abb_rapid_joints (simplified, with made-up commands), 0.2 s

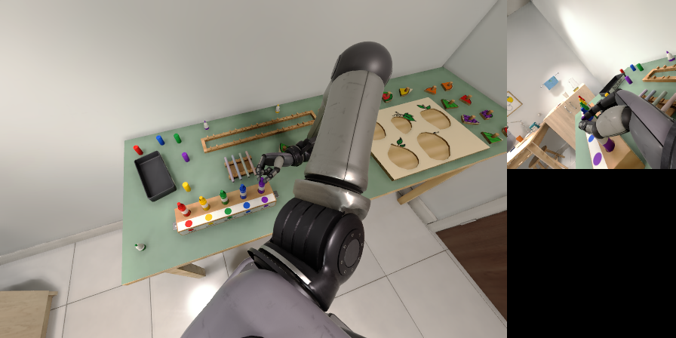R joints 141 58 -43 108 43 -93 -82, 248 -264 112, -29 96 3, 96 29 -1, 0, tips 12 31 105, 13 48 105, 5 37 59, -8 34 52. Torso joints 681. Base. Head -48 58. Camera 95 -54 579, 35 -39 -85, -75 -66 0
MoveAbsJ [141.4,58.2,-43.2,107.7,42.6,-93.5,-81.7], v10, fine, tool0;
g_MoveTo 0.0;
Set_thumb [12.5,30.5,104.7];
Set_index [13.4,48.0,105.3];
Set_middle [5.1,36.7,59.5];
Set_ring [-8.4,33.9,52.4];
Set_torso [681.3];
Set_base [0.0,0.0,0.0];
Set_head [-48.4,58.3];

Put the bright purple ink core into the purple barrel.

MoveAbsJ [140.8,59.0,-42.6,107.1,42.2,-93.0,-81.7], v30, fine, tool0;
g_MoveTo 0.3;
Set_thumb [12.9,33.8,103.5];
Set_index [13.8,44.4,104.1];
Set_middle [5.0,36.6,59.3];
Set_ring [-8.4,33.9,52.8];
Set_base [-0.1,-0.1,0.0];
